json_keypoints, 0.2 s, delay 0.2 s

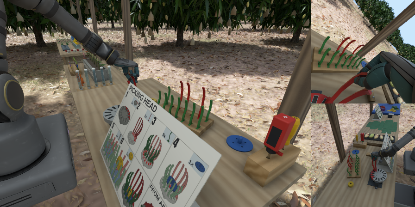R 468 207 233, 22 -8 -97, 86 -45 23, 0, tips 13 28 105, 14 44 106, 6 37 53. Base. Camera 209 -437 479, 43 78 -46, 87 -49 0
{"arm": {"points": [442.0, 217.1, 349.8, 459.4, 211.7, 230.7, 476.6, 202.7, 235.3], "thumb": [13.2, 28.3, 104.6], "index": [13.8, 43.8, 105.6], "middle": [5.5, 37.3, 53.1]}, "base": [0.0, 0.0, 0.000]}

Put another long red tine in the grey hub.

{"arm": {"points": [442.9, 219.5, 344.5, 460.1, 213.4, 225.4, 477.0, 203.8, 230.0], "thumb": [13.3, 38.2, 101.6], "index": [14.5, 37.7, 103.6]}}
